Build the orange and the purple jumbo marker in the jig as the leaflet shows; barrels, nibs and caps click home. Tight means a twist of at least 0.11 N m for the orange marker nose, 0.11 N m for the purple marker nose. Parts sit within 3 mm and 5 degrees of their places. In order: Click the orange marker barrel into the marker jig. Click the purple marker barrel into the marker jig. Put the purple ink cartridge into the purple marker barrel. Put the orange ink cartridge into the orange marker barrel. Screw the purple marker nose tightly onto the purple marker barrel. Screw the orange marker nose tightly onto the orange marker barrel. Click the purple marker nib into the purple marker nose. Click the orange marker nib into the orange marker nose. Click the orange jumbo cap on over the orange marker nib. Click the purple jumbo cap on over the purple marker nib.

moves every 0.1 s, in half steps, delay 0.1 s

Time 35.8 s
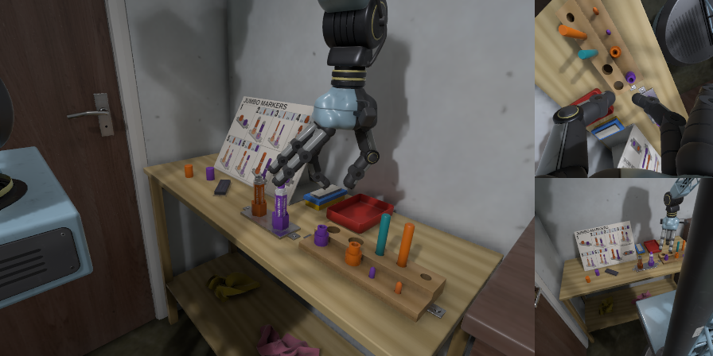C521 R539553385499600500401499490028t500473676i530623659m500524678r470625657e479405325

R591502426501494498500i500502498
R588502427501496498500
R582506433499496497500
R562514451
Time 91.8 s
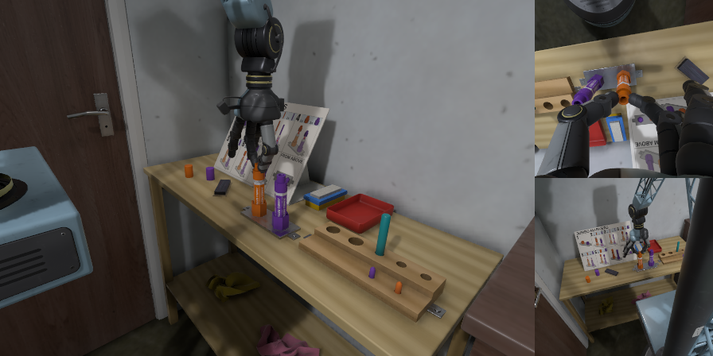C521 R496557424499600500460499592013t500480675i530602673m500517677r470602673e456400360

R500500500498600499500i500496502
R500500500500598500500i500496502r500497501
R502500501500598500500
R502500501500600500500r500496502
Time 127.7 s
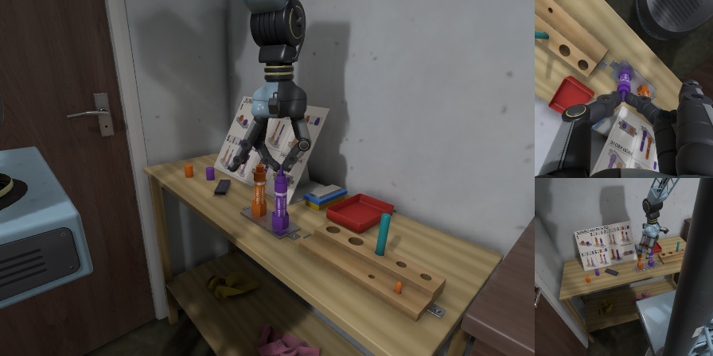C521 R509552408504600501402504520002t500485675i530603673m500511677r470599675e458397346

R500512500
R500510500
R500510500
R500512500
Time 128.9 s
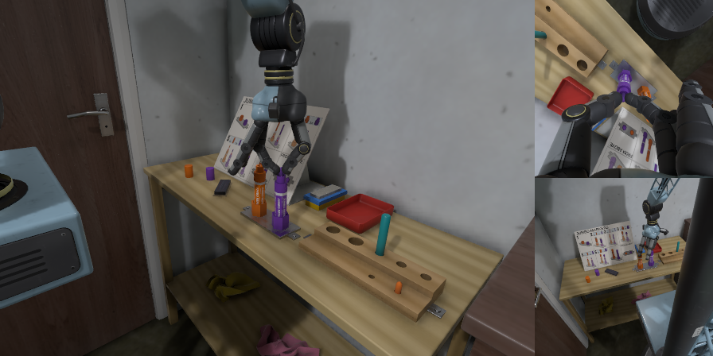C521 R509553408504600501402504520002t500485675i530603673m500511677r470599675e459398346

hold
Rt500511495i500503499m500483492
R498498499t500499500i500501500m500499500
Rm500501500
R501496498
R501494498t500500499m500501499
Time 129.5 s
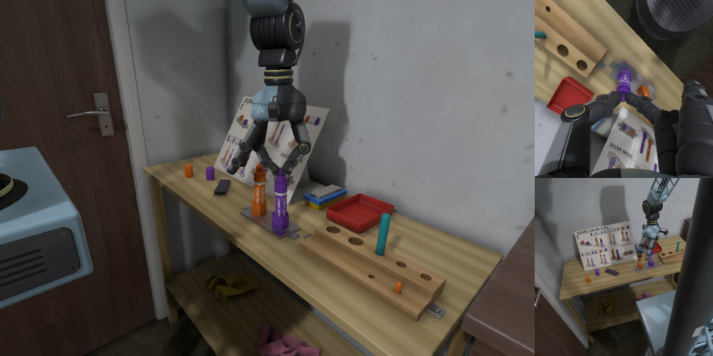C521 R509553408504600501402504520006t500483675i530604673m500512678r470599675e459397346

R500488500t500499500i500502499m500501500r500502499
R500474500t500495500i500505497m500506500r500505497
R504462498t500493501i500509494m500508501r500514491
R518462478i500514490m500507500r500515490
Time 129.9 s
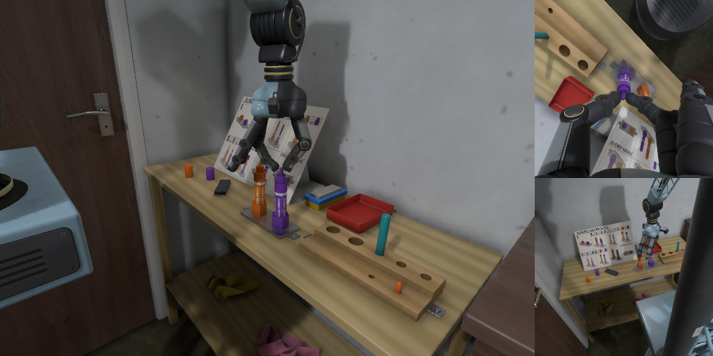C521 R509550407504600501402504520008t500482675i530604673m500514678r470600674e457396345

R537470457i500510493r500516489
R561484429i500513489m500502500r500514490
R574494412499502502500i500509492r500510492
R582500402r500506495
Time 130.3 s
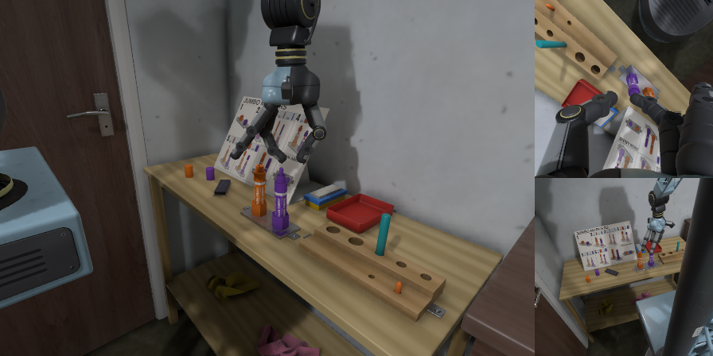C521 R516544399504600501402504520021t500477676i530616664m500521678r470618662e454395339

R583500401499502502500i500505496r500502498
R580506401499502502500r500504496
R581514404499502502500
R577530407499502502500
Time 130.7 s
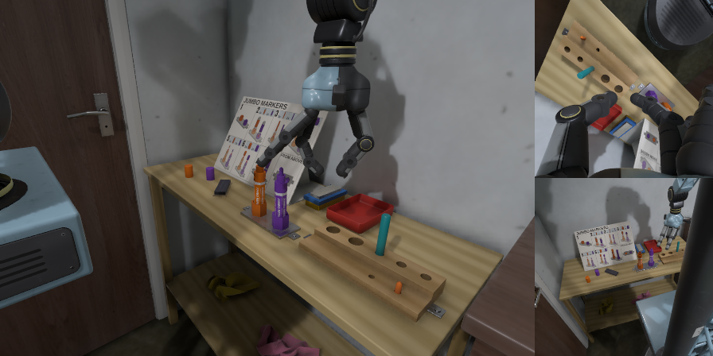C521 R533544379502600500402502521021t500477676i530625657m500521678r470621660e461396332

R575544410499502502500r500505496e560528478
R567564419
R560582431500502500500r500503497
R548596443500502500500
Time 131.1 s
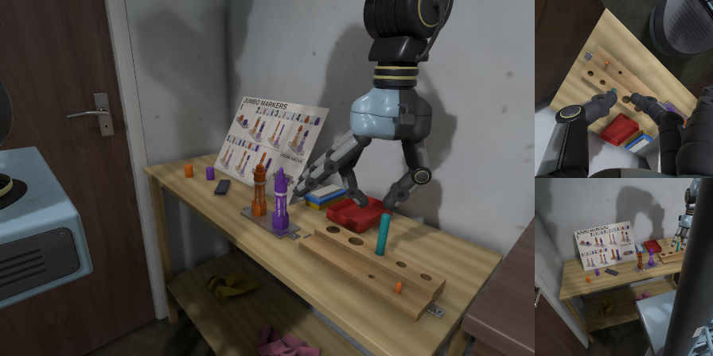C521 R549553360500600500402500522021t500477676i530625657m500521678r470624657e474402326

R537598454
R521582473498502499500
R510560487
R502532497
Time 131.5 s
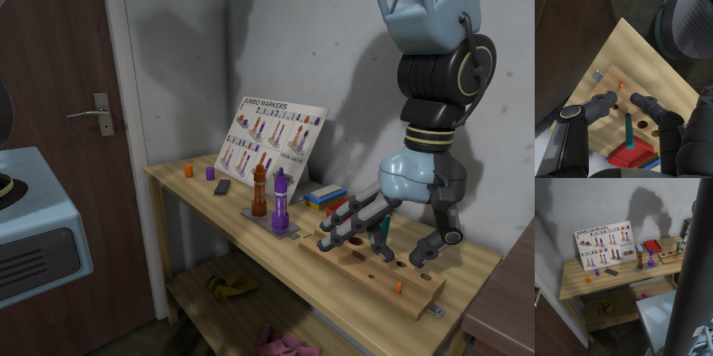C521 R558572351499600501403499523021t500477676i530624657m500521678r470625657e490413323

hold
hold
hold
hold
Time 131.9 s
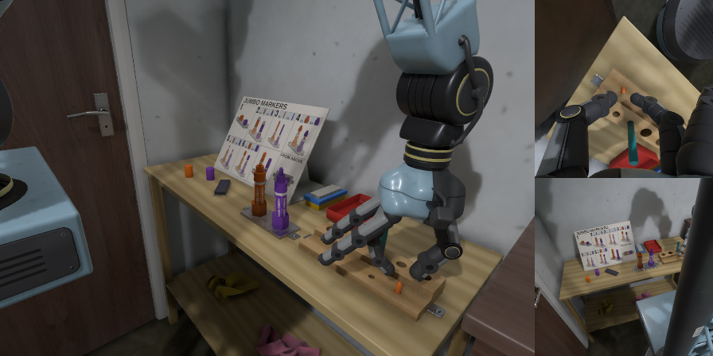C521 R558576350500600500403500523021t500477676i530624657m500521678r470625657e492415324

hold
R501514503
R501530503
R501538503
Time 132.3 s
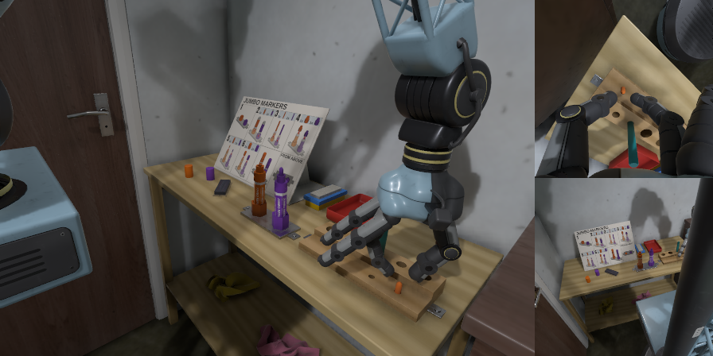C521 R558578350500600500403500524021t500477676i530624657m500521678r470625657e493416324

R499534502
R499522502
R500508500
hold
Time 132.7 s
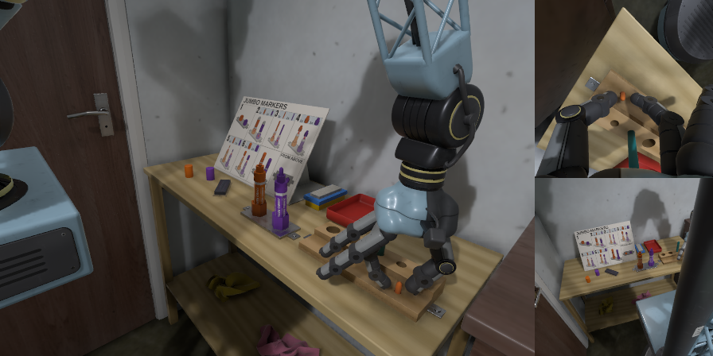C521 R558584351500600500403500524021t500477676i530624657m500521678r470625657e497419325

hold
Rt500501500m500498500
Rt500505500m500495500
hold
R500500500m500495500
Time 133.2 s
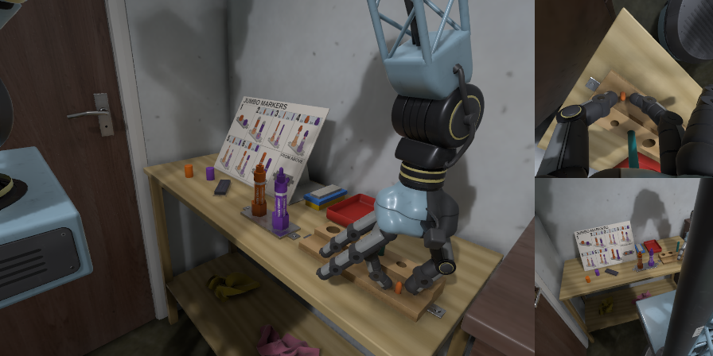C521 R558584351500600500403500524017t500479676i530624657m500519678r470625657e497419325

Rt500505500m500495500
Rt500504500m500495500
Rt500504500m500495500
Rt500501500m500499500
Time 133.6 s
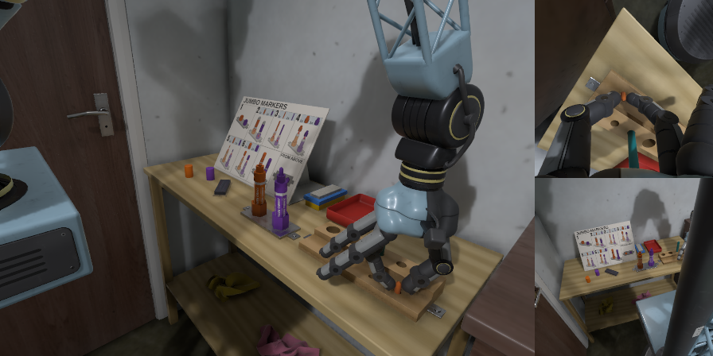C521 R558584351500600500403500524007t500483676i530624657m500514679r470625657e497419325

Rt500505498i500499501m500491496r500497503
Rt500510495i500495504m500484492r500493506
R500496500t500514493i500491508m500478489
R500478500t500513494m500480490r500492506
R498454503t500513495i500492506m500480491r500492506
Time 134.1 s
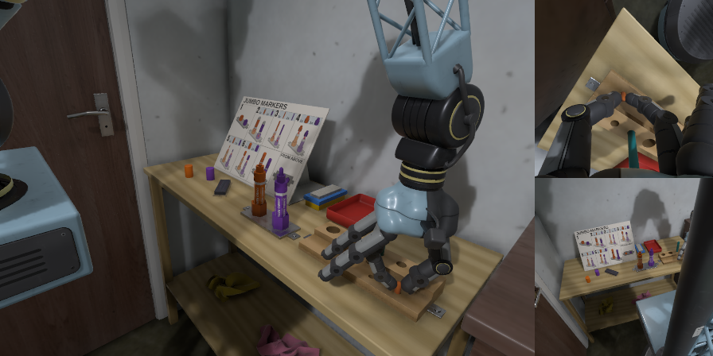C521 R558584351500600500403500524004t500485675i530620661m500512677r470620661e497419325

R490422513i500492506r500492506
R478398524i500492506r500492505
R465386542i500492505r500492505e416438512
R454390557i500496503r500492505e413442520
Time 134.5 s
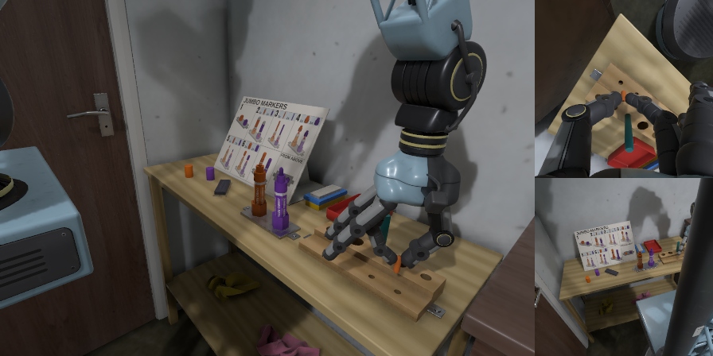C521 R556569353500600500403500523004t500485675i530611668m500512677r470611668e487411324

R442404573r500492505e416450524
R433420581i500498501r500492505e422458525
R425438590i500501500r500494503e431466529
R421454597
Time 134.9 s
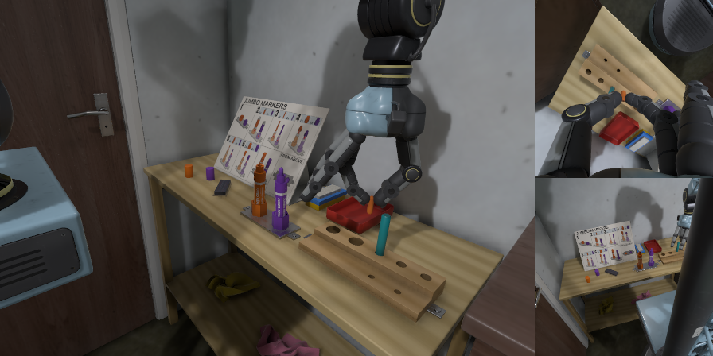C521 R545549367501600500403501524004t500485675i530607671m500512677r470601674e469400329

R417472599
R415484603r500498501
R414494604
R415498605r500497501
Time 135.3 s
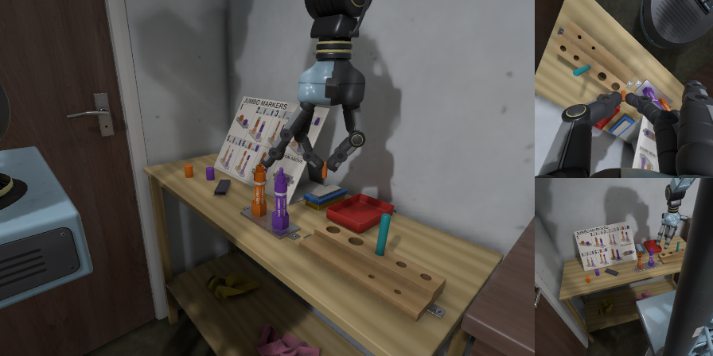C521 R527542387501600500403501524004t500485675i530606671m500512677r470598675e458395335

R415500603
R415500603
R416504601
R422510595
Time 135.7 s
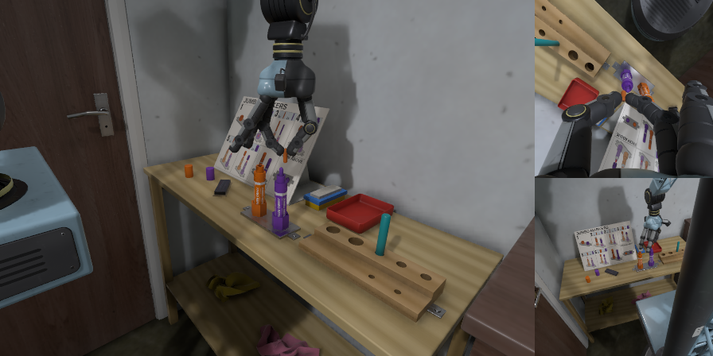C521 R509542408501600499403501524004t500485675i530607671m500512677r470594676e453395343

R442522570
R465530542
R485524517
hold
